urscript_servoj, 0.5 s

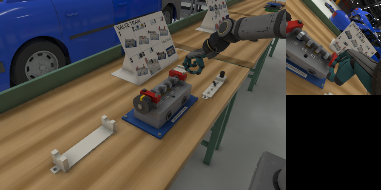R joints -3 10 -33 103 29 36 -37, 498 -177 1008, -1 0 -100, 99 -16 -1, 3, tips 15 28 90, 15 49 91, 6 38 53. Torso joints 505. Base. Camera 228 527 1388, 48 -68 -56, -80 -59 3
servoj([-0.0453, 0.1791, -0.5730, 1.7960, 0.4982, 0.6339, -0.6511])
rq_move(245)
set_thumb([0.015, 0.028, 0.090])
set_index([0.015, 0.049, 0.091])
set_middle([0.006, 0.038, 0.053])
set_torso([0.505])
set_base([0.000, 0.000, 0.0000])

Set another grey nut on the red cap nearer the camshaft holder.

servoj([-0.2116, 0.1370, -0.5184, 1.8160, 0.3306, 0.5979, -0.4070])
rq_move(255)
set_thumb([0.015, 0.032, 0.088])
set_index([0.016, 0.045, 0.090])
set_middle([0.006, 0.037, 0.053])
set_base([0.000, 0.000, -0.0001])
